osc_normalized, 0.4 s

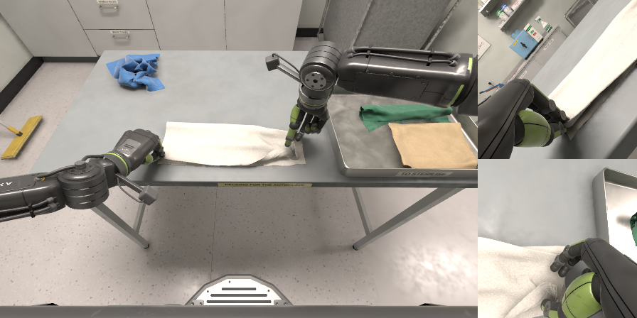R 485 -140 865, -34 25 -91, 74 -52 -42, 40, tips 15 19 124, 24 74 125, 7 74 125, -10 40 66, -22 39 59. L 451 213 839, 42 -1 -91, -85 34 -40, 0, tips 15 -44 124, 24 -50 126, 6 -47 125, -10 -43 56, -22 -42 51. Base. Head 0 55. Camera 94 1 1330, 57 0 -82, 0 -100 0

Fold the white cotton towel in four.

[-0.016, 0.011, -0.043, 0.000, 0.000, 0.000, 0.16, 0.000, 0.000, 0.000, 0.000, 0.000, 0.000, 0.000, 0.000, 0.000, 0.000, 0.000, 0.000, 0.000, 0.000, 0.000, 0.000, 0.000, 0.000, 0.000, 0.000, 0.000, 1.00, 0.000, 0.000, 0.000, 0.000, 0.000, 0.000, 0.000, 0.000, 0.000, 0.000, 0.000, 0.000, 0.000, 0.000, 0.000, 0.000, 0.000, 0.000, 0.000, 0.000]
